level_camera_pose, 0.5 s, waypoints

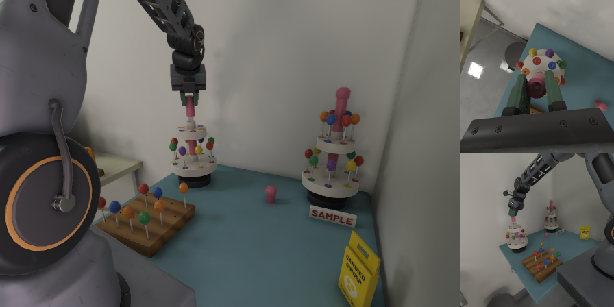R -126 104 736, -9 86 49, 98 0 19, 25. Base. Camera 385, 0 36 93, 100 1 0
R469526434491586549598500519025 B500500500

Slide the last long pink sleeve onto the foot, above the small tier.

R469530434491586549598500519038
